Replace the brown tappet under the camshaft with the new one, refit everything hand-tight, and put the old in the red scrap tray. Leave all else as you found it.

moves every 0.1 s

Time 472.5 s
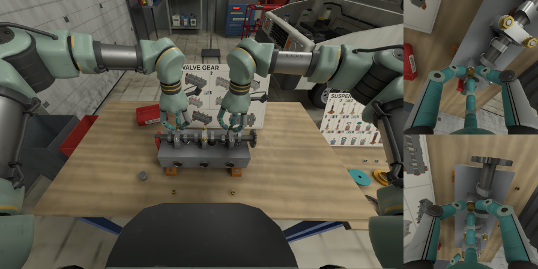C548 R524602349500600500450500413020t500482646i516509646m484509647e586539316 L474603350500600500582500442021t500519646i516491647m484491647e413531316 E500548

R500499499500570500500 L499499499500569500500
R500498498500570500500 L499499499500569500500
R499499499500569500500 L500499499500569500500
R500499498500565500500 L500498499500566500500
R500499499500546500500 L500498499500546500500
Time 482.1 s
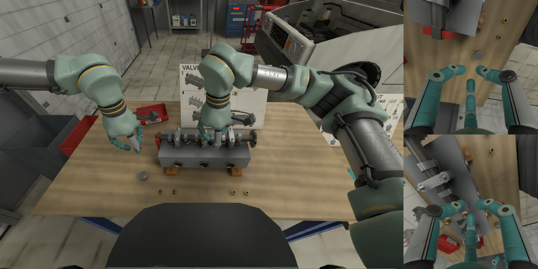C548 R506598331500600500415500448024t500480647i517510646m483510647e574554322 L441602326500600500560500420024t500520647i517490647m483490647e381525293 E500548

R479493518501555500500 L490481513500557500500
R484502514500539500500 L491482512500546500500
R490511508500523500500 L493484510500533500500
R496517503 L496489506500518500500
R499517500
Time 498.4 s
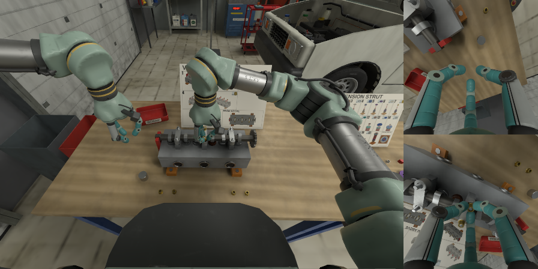C548 R499603337500600501400500505010t500487647i511507648m488506647e567559324 L437595331500600500499500400024t500520647i517490647m483490647e381520290 E500548

R501499499500455500500t500503498i495497497m504498498
R501499499500444500500t500507496i491493494m509496495
R501499499500438500500i490493494m509496494
R501499499500434500500t500508496i490493494
R501498499500433500500t500509496i489493493m510495494e502485499
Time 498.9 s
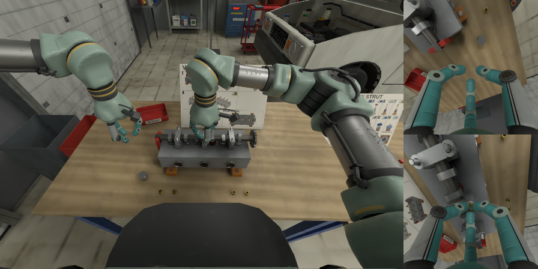C548 R499603337500600500432500427008t500488646i511506647m490506646e568552324 L437595331500600500499500400024t500520647i517490647m483490647e381520290 E500548

R501498499500433500500i488492493m511495494
R501498499500433500500t500510496i487491493m512494494
R501498499500433500500
R501498499500433500500
R501498499500433500500t500509495i487491492m512494493
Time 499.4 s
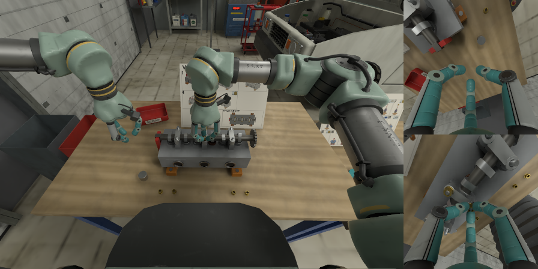C548 R499603337500600500525500403008t500488647i510507647m490506646e568545323 L437594331500600500499500400024t500520647i517490647m483490647e381520290 E500548

R501498499500433500500
R501499499500433500500
R501498499500433500500e499491499
R501498499500433500500
R501498499500433500500
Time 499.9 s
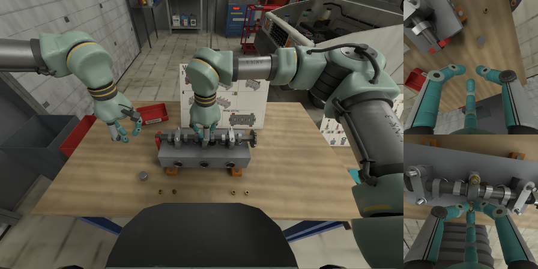C548 R499603337501600500595500469008t500488646i510507647m490506646e568539322 L437595331500600500499500400024t500520647i517490647m483490647e381520290 E500548

R501498499500433500500
R501498499500433500500
R501498499500433500500
R501498499500433500500
R501498499500433500500
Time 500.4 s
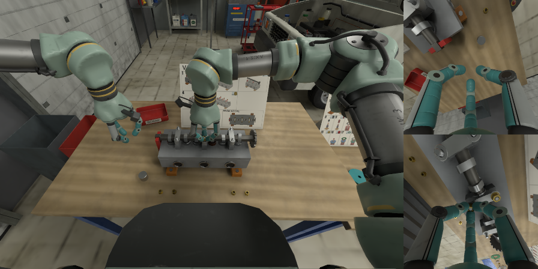C548 R499603337500600501577499564008t500488646i510506647m489506646e567534321 L437595331500600500499500400024t500520647i517490647m483490647e381520290 E500548

R501498499500433500500
R501498499500433500500
R501498499500433500500
R501498499500433500500
R501498499500437500500
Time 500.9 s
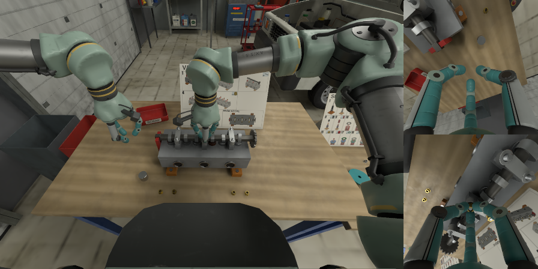C548 R499603337500600501487499599008t500488646i510506647m489505646e566530320 L437595331500600500499500400024t500520647i517490647m483490647e381520290 E500548

R501498499500455500500
hold
Rt500508496i490492494m510495494
Rt500507497i492493495m509497495
R501498499500500500500
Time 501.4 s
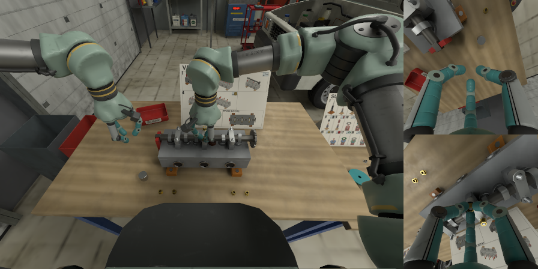C548 R499603337500600501459499591008t500487647i511506647m490506646e566528320 L437595331500600500499500400024t500520647i517490647m483490647e381520290 E500548

hold
Rm508496496
Rt500506498i494495497m506497497
R501499498500503500500t500502499i498498499m502499499
R501499498500507500500t500499500i501500500m500501500
R501499498500515500500t500498500i502501500m498501500
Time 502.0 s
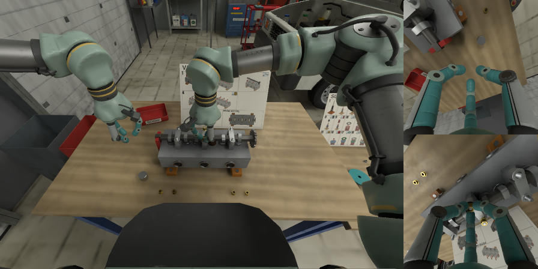C548 R499603337500600500463500593011t500486647i512506647m489507647e566528320 L437595331500600500499500400024t500520647i517490647m483490647e381520290 E500548

R501499499500525500500t500497500i503502500m497502500
R501499499500542500500t500496500i504502500m496502500e501511503
R501499499500556500500i504502500
R501499498500565500500
R501498499500568500500m499501500
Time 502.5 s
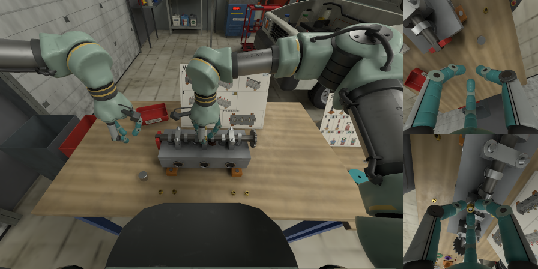C548 R499603337500600500534500594020t500482647i516509647m485509647e567532321 L437595331500600500499500400024t500520647i517490647m483490647e381520290 E500548

R501499499500569500500
R501499499501569500500
R501499499501569500500i499501499
R501499498501569500500
R501499498500570501500
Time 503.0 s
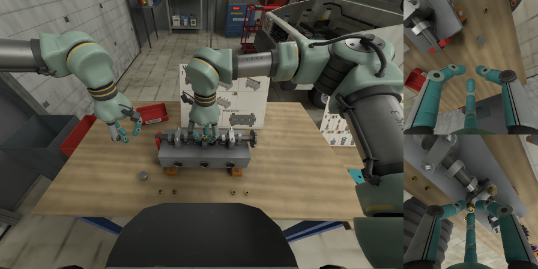C548 R499603337500600500598499519020t500482647i516509646m484509647e567535321 L437595331500600500499500400024t500520647i517490647m483490647e381520290 E500548

R501499498500570501500
R501499499500569501500
R502499499500569500500
R501498499500569500500e499517503
R501499499500569500500
